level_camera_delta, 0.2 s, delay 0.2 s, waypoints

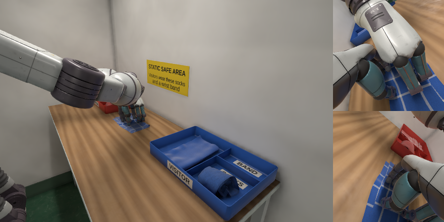R -244 456 1009, 3 100 3, -58 -1 81, 47, tips 21 24 153, 29 91 154, 6 92 154. L -185 456 1051, -3 100 -3, -59 1 81, 47, tips 21 -24 153, 30 -92 154, 6 -91 154. Base. Camera 477, 0 36 93, 100 -1 0

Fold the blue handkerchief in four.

R501507500499500500501t500500500i500501500m500500500 L500507500501500500501t500500500i500499500m500499500 B500500500
